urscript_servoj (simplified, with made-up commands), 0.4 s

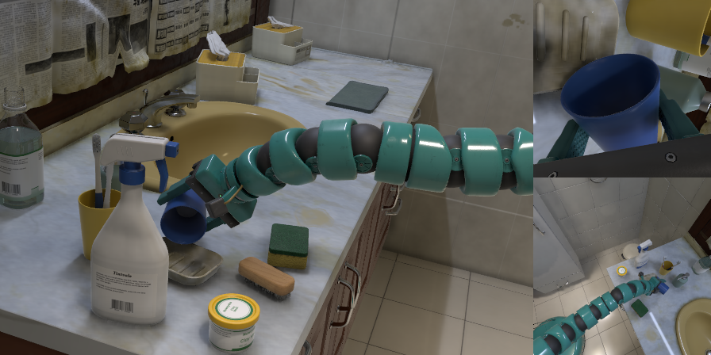R joints 73 17 -22 7 -44 -14 93, 692 -714 61, 47 -59 -65, 66 -25 71, 67. Torso joints 715. Camera 1041 209 573, -44 -80 -40, -89 43 10
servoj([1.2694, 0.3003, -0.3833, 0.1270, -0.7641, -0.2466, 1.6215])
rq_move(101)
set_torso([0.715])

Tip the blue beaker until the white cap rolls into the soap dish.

servoj([1.1088, 0.2764, -0.3259, 0.1646, -0.9187, -0.2505, 1.6367])
rq_move(111)
